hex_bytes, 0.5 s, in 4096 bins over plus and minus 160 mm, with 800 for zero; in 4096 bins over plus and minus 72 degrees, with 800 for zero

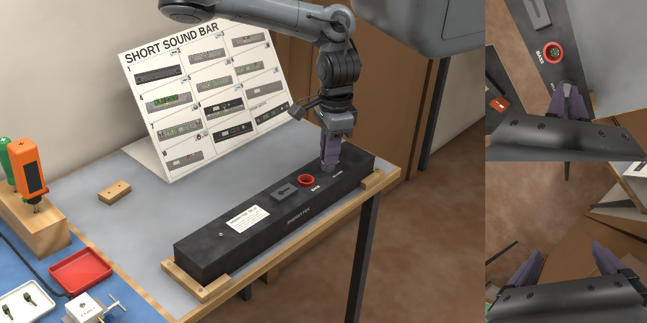R 359 599 1525, 0 100 0, -100 0 -9, 94. L 184 743 1053, 0 100 0, -25 0 97, 13. Base. Camera 835, 0 58 81, 100 0 0

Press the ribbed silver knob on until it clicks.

8008008008008008000007AC77C4CD800800800DC4800800800
